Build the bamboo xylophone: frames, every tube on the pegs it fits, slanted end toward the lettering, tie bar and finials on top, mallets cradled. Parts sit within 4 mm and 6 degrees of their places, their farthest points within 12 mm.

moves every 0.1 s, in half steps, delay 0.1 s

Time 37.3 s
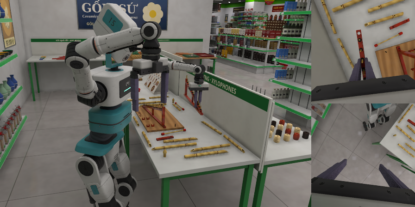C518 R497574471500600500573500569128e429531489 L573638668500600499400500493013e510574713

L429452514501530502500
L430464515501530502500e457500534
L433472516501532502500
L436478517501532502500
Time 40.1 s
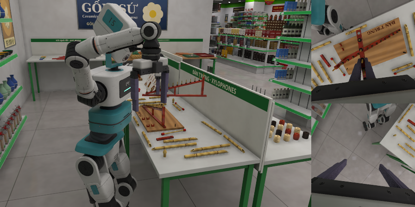C518 R497574471500600500572500569128e428530489 L506630704500600500502500600013e442589734

L491512533499530498500e463480492
L494510534499530498500e466478490
L497510534501530497500e473478490
L498512536501530497500e478478490
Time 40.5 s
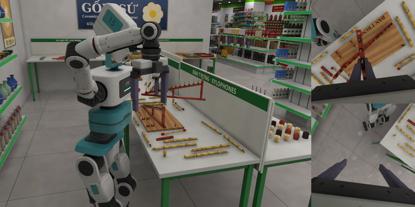C518 R497574471500600500572500569128e428530489 L505632712500600500526500597013e435584732

L501514537501532497500e481478491
L503514537501530497500e487488494
L505514536502530499500
L508516537502530499500
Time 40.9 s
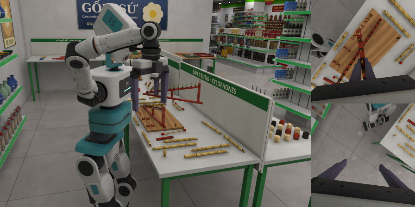C518 R497574471500600500572500569128e428530489 L505636720500600500548500588013e432581731

L511516538501530497500
L512516540499530498500
L513518541499530498500
L517520541501530497500
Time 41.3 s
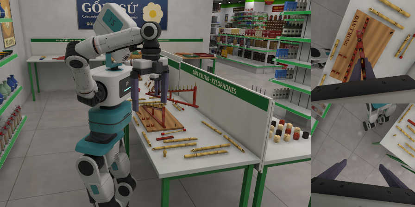C518 R497574471500600500573500569128e428530489 L507640728500600500567500574013e433582731

L519522540502530499500
L522522541500532500500
L523524542499532498500
L525528543501530497500e527512507
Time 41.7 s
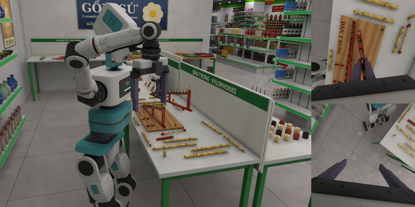C518 R497574471500600500573500569128e428530489 L512645738500600500583500555013e437582733

L528530544502530499500
L531536545499530498500
L531544545499530498500
L531556542501528497500
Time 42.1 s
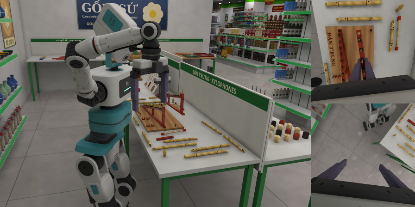C518 R497574471500600500573500569128e428531489 L518653747500600500594500534013e445584734

L528562537501524497500
L519554524500516500500
L509538511
L503518501
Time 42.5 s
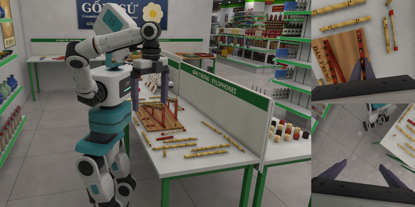C518 R497574471500600500573500569128e428531489 L523665754500600501598500519013e451585735

L499504498499500498500
hold
L500498500497500499500
hold
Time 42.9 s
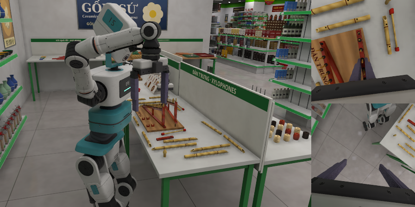C518 R497574471500600500573500569128e428531489 L523666754500600501598499519013e451585735

hold
L499504498496502500500
L499510498
L499514498496502500500
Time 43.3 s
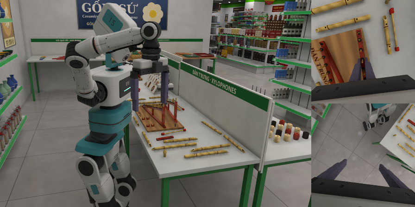C518 R497574471500600500573500569128e428531489 L523667754500600499598500518013e452585735

L499518498
L500518500
L500518500
L499510498
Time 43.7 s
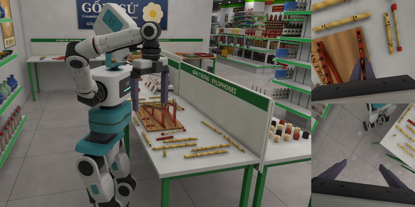C518 R497574471500600500573500569128e428531489 L523671754500600499598500518014e453585735

hold
L500502500
hold
hold
L500508500
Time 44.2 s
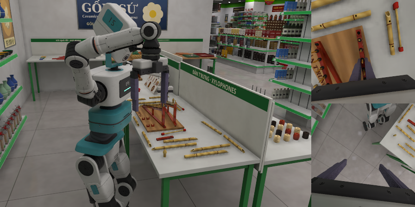C518 R497574471500600500573500569128e428531489 L523672754500600498598500518013e453585735

L500516500
L500522500
L500526500e505506501
L500534500e506508503
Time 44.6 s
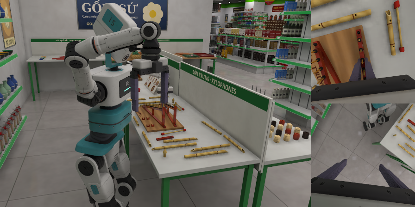C518 R497574470500600501572500569128e428531489 L523674754500600498598500518014e454586735

L498538501e508506502
L498532501e507504500
Le505502501
hold
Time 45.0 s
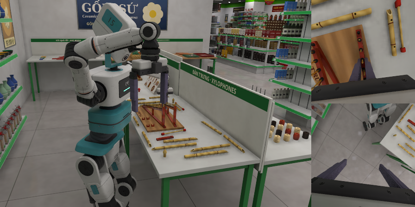C518 R497575470500600501573499569128e428531489 L523676754501600498598499518014e454586735

hold
L500514500
L500504500501500502511
L500500500
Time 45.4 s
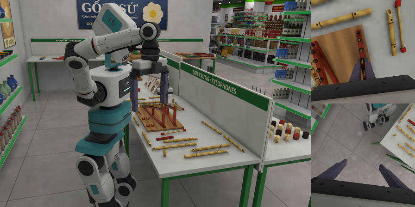C518 R497574470500600500573500569128e428531489 L523676754500600498598500518013e454586735

hold
hold
hold
hold
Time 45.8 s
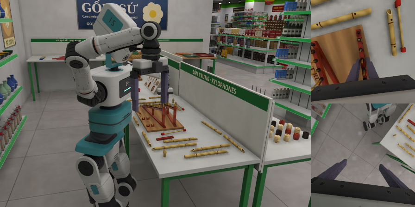C518 R497574471500600500573500569128e428531489 L523676754500600499598500518025e454586735

L500474500
L499444498500500500506
L499420498e483498498
L500406496e487496498
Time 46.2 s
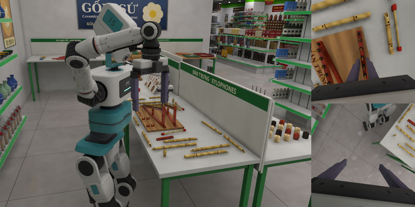C518 R497574471500600500573500569128e428531489 L523665754500600499598500518028e451585735

L502396480500494500500e493494500
L506392459498488501500e497494499
L512400433498480501500e504496500
L514418409499472503500e514498501
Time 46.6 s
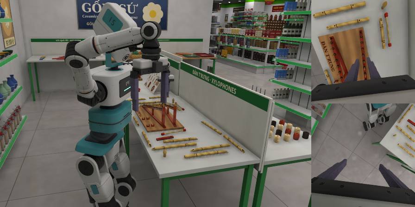C518 R497574471500600500573500569128e428530489 L524642746501600499596500527031e450584735

L516436393499468503500e522500501
L518450385500466500500e526490501
L516464377498464501500e535484500
L516474373498462501500e547492500
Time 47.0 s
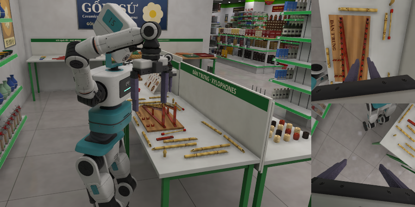C518 R497574471500600500573500569128e428531489 L527630721501600500587499550031e455582735

L516482373498462501500e562502499
L515488371497462502500e571506495
L512492370497462502500
L512496370498462501500
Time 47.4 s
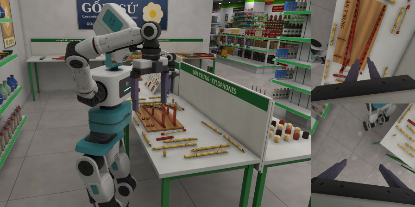C518 R497574471500600500573500569128e428531489 L530627694501600500569500573031e471583734

L512498370497462499500
L510502371497460499500
Re500498500 L508504372498460501500e609508452
L507508373498462501500
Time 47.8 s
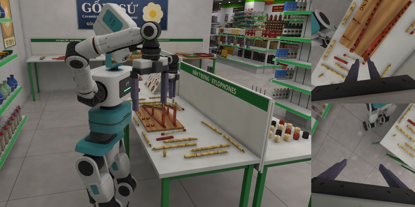C518 R497574471500600500573500569128e428531489 L532627666501600500545499590031e495586726

L507510373498462501500
L505518374498462501500
L503524375497462499500e587502414
L502528376497462499500e576496412
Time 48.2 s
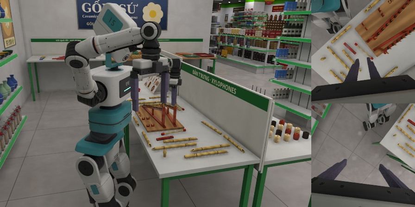C518 R497574471500600500572500569128e428530489 L533631638501600501518499598031e517587707

L502536381497462499500e565500406
L503548382497464499500
L502560390497466499500
L500574398497470499500
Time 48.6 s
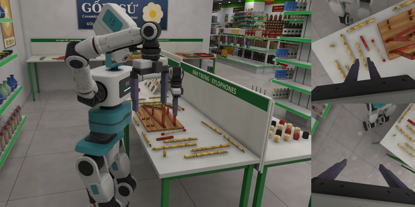C518 R497574470500600500573500569128e428530489 L533641613501600501491499600031e530589686

L501590414497474499500
L501600430497478499500
L501606451497484499500
L501602469497490499500
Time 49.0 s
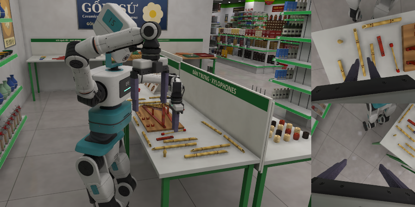C518 R497574470500600500573500569128e428530489 L533662597500600501475499597031e532599671

L502576487
L502548496e497514502
L503522501e498504501
L501506502
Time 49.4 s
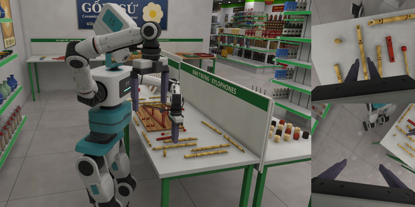C518 R497574471500600500572500569128e428530489 L533673595501600500473500596031e532604670

hold
L500500500
hold
L502508499
L503520501501498502500
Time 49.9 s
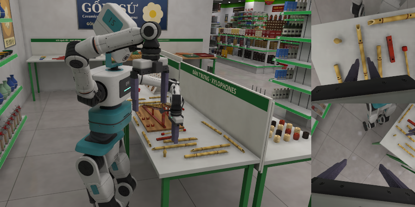C518 R497574471500600500573500569128e428530489 L533674595501600500473501596031e531605670

L501532502
L500536500
L500530500
L500520500
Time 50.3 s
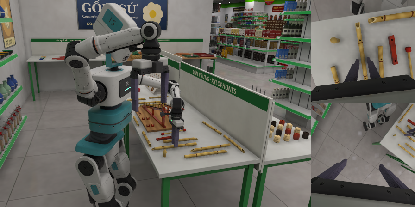C518 R497574471500600500573500569128e428530489 L533681595500600500472500596031e531608670

L500510500
hold
hold
L500500500500500500470
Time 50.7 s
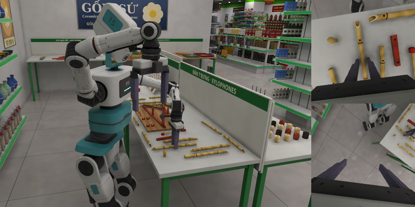C518 R497574471500600500573500569128e428530489 L533682595500600500472500596031e530609670

hold
hold
hold
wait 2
L500486500
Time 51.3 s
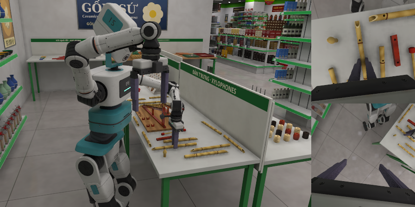C518 R497574471500600500573500569128e428530489 L533683595500600500472500596017e530609670

L500466500
L500438500
L501412502e511456503
L501392506e511444507
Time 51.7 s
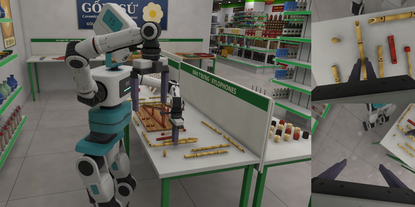C518 R497574471500600500573500569128e428531489 L533673595500600500472500596017e532603670

L503384517e508442509
L504388539e501446530
L507398563e493450551
L508414585e482456576
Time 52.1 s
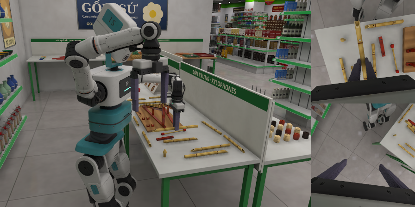C518 R497574470500600500573500569128e428531489 L534648601501600500472500596017e532591678

L510428601e468452591
L509444611e456460600
L505456615e447474599
L501468620
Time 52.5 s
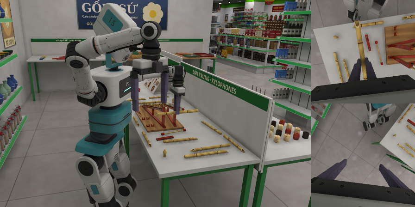C518 R497574471500600500573500569128e429531489 L536633624500600499472501596017e523583699

L500474623
L497482625
L492488625
L489492624
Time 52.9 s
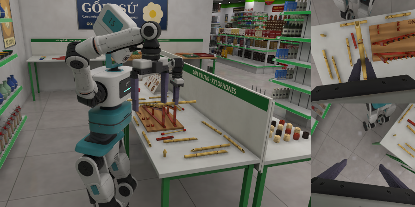C518 R497574471500600501573500569128e429531489 L536628651500600499472501596017e505584719

L487494624
L482496624
L480500623
L477502623
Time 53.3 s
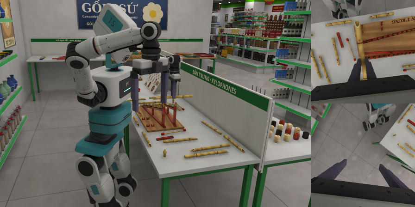C518 R497574471500600501573500569128e429531489 L533627678500600499472501596017e482585731

L471502621
L469504620
L466508620e398484509
L460512618e402462499
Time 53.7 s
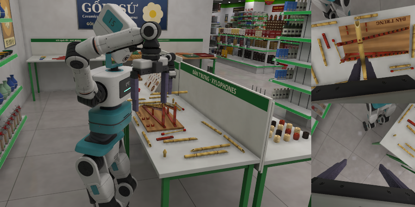C518 R497574471500600501573500569128e429531489 L526628705500600499472501596017e459584735

L459514617e407450492
L456518614e420458487
L455522612e435484487
L451532610
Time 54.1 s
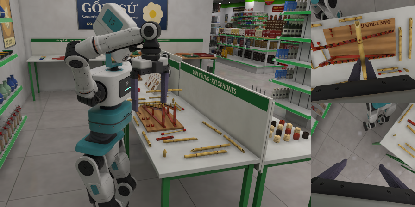C518 R497574470500600500573500569128e428530489 L517631730500600500472500596017e441576733

L451542605
L452556596
L455570585
L464582565
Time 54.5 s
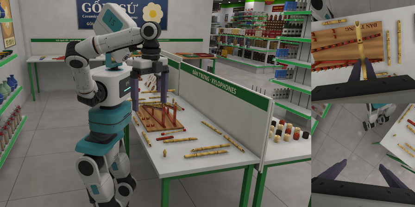C518 R497574471500600500573500569128e428530489 L506642752500600499472501596017e434578731

L475586545
L488568523
L497542506
L500520500
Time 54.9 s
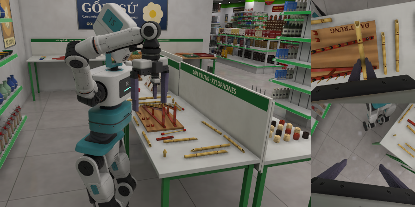C518 R497574471500600500573500569128e428530489 L501658761500600500472500596017e433580731

hold
hold
hold
L499510498e501512502
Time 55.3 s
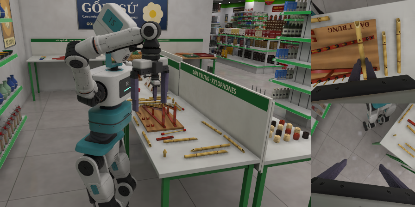C518 R497574471500600500573500569128e428530489 L501660761500600500472500596017e433580731

L499524498e504512502
L502532499e503506501
L500532500e506510503
L500526500e506508503
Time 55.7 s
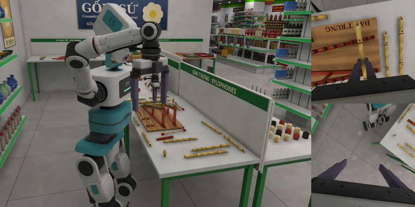C518 R497574471500600500572500569128e428530489 L501666761500600500472500596017e434583732

L502520499
L499512498
hold
L500500500
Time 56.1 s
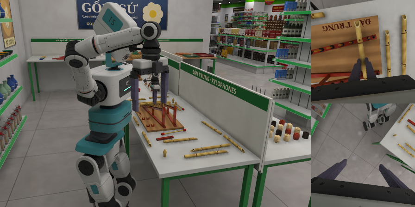C518 R497574471500600500573500569128e428530489 L501668761500600500472500596017e434583732

hold
L500500500500500500510
L500500500500500500505
hold
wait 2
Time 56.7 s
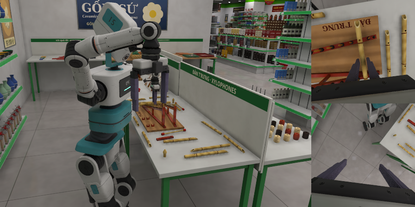C518 R497574471500600500573500569128e428530489 L501668761500600500472500596027e434583732

hold
hold
hold
L500472500500500500505
L502442499500500500509
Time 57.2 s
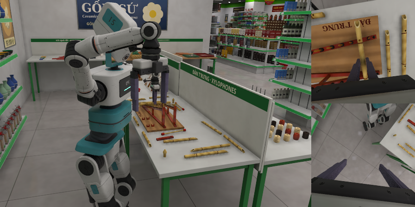C518 R497574471500600500573500569128e428530489 L501668761500600500472500596022e434582732

L504418491500504500500
L508406479498510501500
L516402456499522503500e502486499
L526404434499532503500
